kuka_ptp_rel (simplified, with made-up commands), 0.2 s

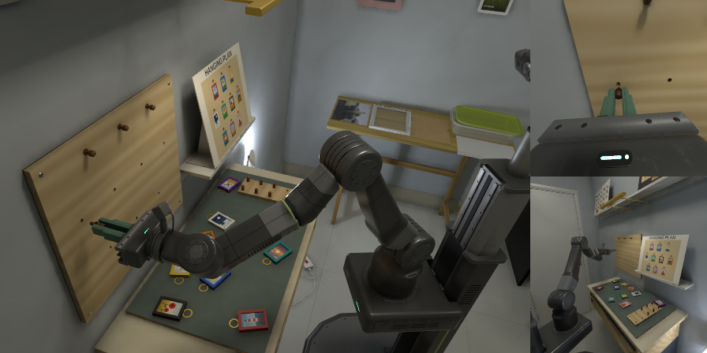R joints -20 45 67 -113 47 122, 830 144 387, 92 -38 0, -38 -92 0, 11. Torso joints 419. Base. Camera 574 741 953, -10 -80 -59, -100 8 6

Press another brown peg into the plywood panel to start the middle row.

PTP_REL {A1 0.83, A2 0.29, A3 -0.63, A4 -0.89, A5 -1.75, A6 0.81}
GRIP(0.2)
